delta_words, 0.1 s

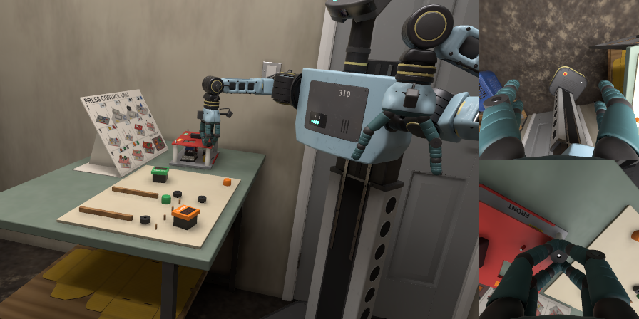R -93 325 1319, 0 100 0, 43 0 -90, 0, tips 20 -4 131, 19 4 130, -19 6 131, -19 -2 129. L 298 146 597, 0 100 0, -90 0 43, 112, tips 19 66 131, 19 -66 131, -19 -66 131, -19 66 131. Base. Camera 1237, 3 28 96, 100 -9 0

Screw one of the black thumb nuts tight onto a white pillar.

R right 0 cw 38t499513493i500483490m500480488r500516491 L right 0
